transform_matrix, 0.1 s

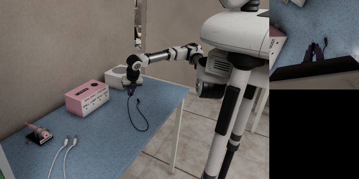R 678 24 69, 25 -14 -96, -56 -83 -3, 11. Base. Camera -17 759 648, 59 -65 -48, -74 -67 0
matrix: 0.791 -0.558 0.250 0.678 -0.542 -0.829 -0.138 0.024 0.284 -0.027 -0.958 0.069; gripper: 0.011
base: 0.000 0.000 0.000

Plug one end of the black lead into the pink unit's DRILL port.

matrix: 0.862 -0.412 0.294 0.676 -0.429 -0.903 -0.006 0.073 0.268 -0.121 -0.956 0.102; gripper: 0.000
